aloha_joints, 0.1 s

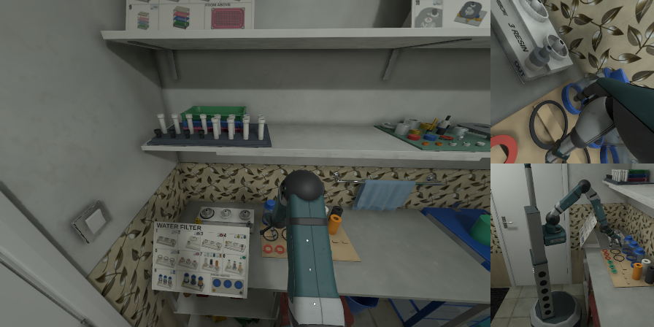R joints 17 41 116 -15 -17, 575 -157 67, -1 -18 -98, 100 -7 0, 67, tips 15 -9 124, 15 103 125, 7 43 74. Torso joints 731. Base. Camera 26 149 847, 83 -23 -50, -27 -96 0
[0.305, 0.713, 2.027, -0.266, -0.301, 0.70, 0.015, -0.009, 0.124, 0.015, 0.103, 0.125, 0.007, 0.043, 0.074, 0.731, 0.000, 0.000, 0.000]

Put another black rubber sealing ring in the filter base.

[0.303, 0.775, 2.012, -0.313, -0.300, 0.70, 0.015, -0.009, 0.124, 0.016, 0.103, 0.125, 0.007, 0.043, 0.074, 0.731, 0.000, 0.000, 0.000]
